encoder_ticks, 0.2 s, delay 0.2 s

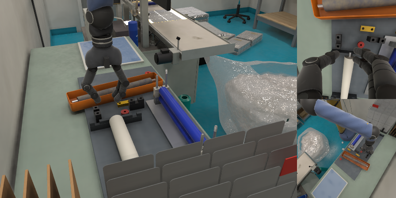R joints 91 61 -114 76 -65 6 -66, 787 -668 977, 4 1 -100, -99 13 -4, 39, tips 0 -32 176, 15 30 178, -15 30 178. Torso joints 903. Base. Camera 1008 55 1442, -39 -74 -54, -88 47 -2
3085,2743,749,2909,1308,2114,1293,39,0,-32,176,15,30,178,-15,30,178,903,0,0,2048

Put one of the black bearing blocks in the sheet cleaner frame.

3063,2707,732,2823,1347,2136,1256,40,0,-32,176,15,30,178,-15,30,178,904,0,0,2048
